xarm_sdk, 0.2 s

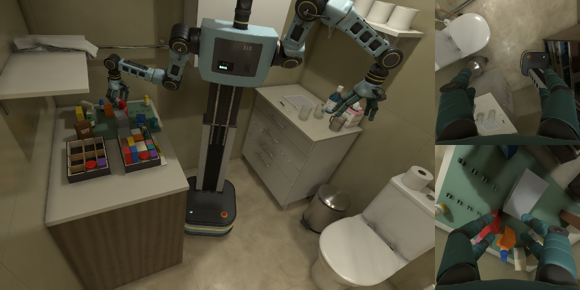R -55 -589 154, -1 -1 -100, 89 -47 -1, 44, tips 19 -30 131, 19 30 131, -19 30 131, -19 -30 131. L 335 470 454, -1 -1 -100, 0 -100 1, 112, tips 19 66 131, 19 -66 131, -19 -66 131, -19 66 131. Base. Camera 1101 -114 863, -77 8 -64, 0 99 13
right.set_servo_cartesian([-55.0, -588.7, 153.8, -179.5, 0.6, 62.3])
right.set_gripper_position(333)
right.move_thumb(18.9, -30.3, 131.3)
right.move_index(18.6, 29.6, 130.7)
right.move_middle(-18.6, 30.4, 130.8)
right.move_ring(-18.6, -30.4, 131.0)
left.set_servo_cartesian([334.7, 470.0, 454.4, 179.7, 0.6, 0.0])
left.set_gripper_position(850)
left.move_thumb(18.6, 66.1, 131.1)
left.move_index(18.6, -66.1, 131.0)
left.move_middle(-18.6, -66.1, 131.0)
left.move_ring(-18.6, 66.1, 131.0)
base.move(0.0, 0.0, 0.0)

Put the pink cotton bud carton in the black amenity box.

right.set_servo_cartesian([-64.1, -592.5, 150.9, -179.9, 0.1, 62.3])
right.set_gripper_position(335)
right.move_thumb(19.0, -30.2, 131.3)
right.move_index(18.6, 29.9, 130.8)
right.move_middle(-18.6, 30.5, 130.8)
left.set_servo_cartesian([323.1, 465.1, 459.6, 180.0, 0.0, 0.0])
base.move(-38.1, -19.0, 0.2)
